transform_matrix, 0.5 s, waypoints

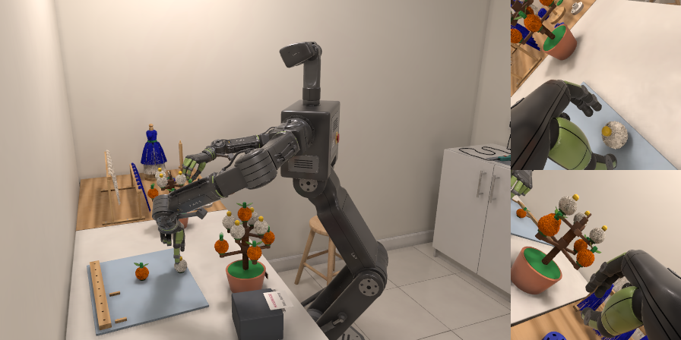R 554 -57 142, 27 56 -78, 18 77 61, 20, tips 15 29 124, 24 64 126, 7 65 125, -10 40 66, -22 39 60. L 346 454 73, -1 0 -100, -38 93 0, 61, tips 15 -8 124, 24 -84 125, 7 -84 125, -10 -40 66, -21 -39 60. Base. Camera -263 1544 721, 29 -91 -29, -95 -30 -1
right matrix: -0.946 0.176 0.273 0.554 0.305 0.771 0.559 -0.057 -0.112 0.612 -0.783 0.142; gripper: 0.020; thumb: 0.015 0.029 0.124; index: 0.024 0.064 0.126; middle: 0.007 0.065 0.125; ring: -0.010 0.040 0.066; little: -0.022 0.039 0.060
left matrix: -0.925 -0.380 -0.010 0.346 -0.380 0.925 -0.005 0.454 0.011 -0.001 -1.000 0.073; gripper: 0.061; thumb: 0.015 -0.008 0.124; index: 0.024 -0.084 0.125; middle: 0.007 -0.084 0.125; ring: -0.010 -0.040 0.066; little: -0.021 -0.039 0.060
base: 0.000 0.000 0.000

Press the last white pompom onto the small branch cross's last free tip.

right matrix: -0.946 0.176 0.273 0.554 0.305 0.770 0.561 -0.057 -0.111 0.613 -0.782 0.142; index: 0.024 0.063 0.125; ring: -0.010 0.040 0.065; little: -0.021 0.039 0.060
left matrix: -0.925 -0.379 -0.008 0.342 -0.379 0.925 -0.004 0.450 0.009 -0.001 -1.000 0.037; gripper: 0.046; thumb: 0.015 -0.015 0.124; index: 0.024 -0.075 0.125; middle: 0.006 -0.075 0.125; little: -0.021 -0.039 0.059
